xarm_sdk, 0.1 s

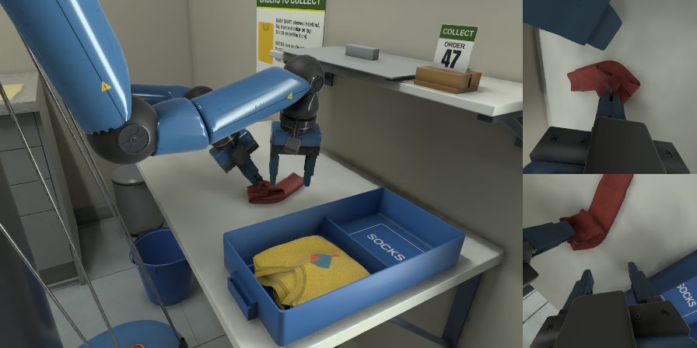R 483 -50 911, 0 17 -99, 96 -27 -4, 62. L 433 51 869, 52 7 -85, -84 -14 -53, 4. Base. Camera 222 -693 1257, 26 86 -44, 96 -29 1
right.set_servo_cartesian([482.6, -50.2, 911.2, -177.5, -9.6, 74.2])
right.set_gripper_position(557)
left.set_servo_cartesian([432.9, 50.6, 869.0, -148.2, -1.1, -81.0])
left.set_gripper_position(34)
base.move(0.0, 0.0, 0.0)

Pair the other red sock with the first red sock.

right.set_servo_cartesian([495.2, -40.8, 906.7, -179.4, -9.7, 80.0])
right.set_gripper_position(530)
left.set_servo_cartesian([429.0, 50.2, 869.7, -148.6, -1.1, -81.0])
left.set_gripper_position(26)
base.move(0.1, 0.2, 0.0)
